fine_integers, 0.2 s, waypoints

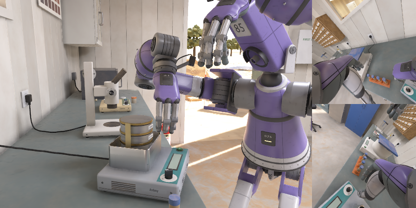R 517 -167 212, -7 -11 -99, 78 61 -12, 29, tips 15 25 124, 21 69 125, 4 69 125, -12 69 122. L 533 -39 384, 0 0 -100, -100 0 0, 96, tips 15 12 123, 21 -106 124, 4 -106 125, -13 -107 122. Camera 1027 161 394, -79 -57 -20, -59 81 1
51733,-16688,21187,-13638,-28063,2015,2867,1508,2514,12435,2119,6863,12550,414,6898,12529,-1225,6908,12191,53342,-3882,38415,22219,-22196,-6,9600,1505,1199,12309,2111,-10565,12424,396,-10618,12530,-1255,-10691,12154

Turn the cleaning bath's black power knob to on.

51801,-16144,19591,-11421,-28824,2246,2906,1519,2480,12441,2124,6875,12549,416,6931,12534,-1228,6901,12194,53336,-3888,38428,22218,-22196,-1,9600,1505,1199,12309,2111,-10565,12424,396,-10618,12530,-1255,-10691,12154
